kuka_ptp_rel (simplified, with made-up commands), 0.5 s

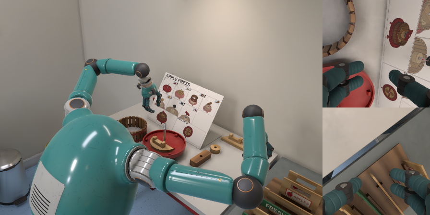R joints 53 99 -4 108 89 -97 61, 481 -448 177, 31 -14 -94, 80 -50 34, 38, tips 0 -29 145, 12 27 147, -12 27 147. L joints 119 73 -67 121 95 -88 -105, 478 145 172, 32 -7 -95, 95 -1 32, 34, tips 0 26 145, 12 -25 146, -12 -25 146. Torso joints 400. Base. Camera -432 -751 882, 64 60 -49, 70 -72 4

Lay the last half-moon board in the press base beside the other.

R: PTP_REL {A1 -1.72, A2 0.76, A3 1.18, A4 0.00, A5 0.55, A6 0.84, A7 -0.23}
R: GRIP(39.1)
L: PTP_REL {A1 0.27, A2 -0.25, A3 -0.02, A4 0.16, A5 0.03, A6 -0.19, A7 0.42}
SET_base({forward -5.4, left -9.7, turn_left 1.95})
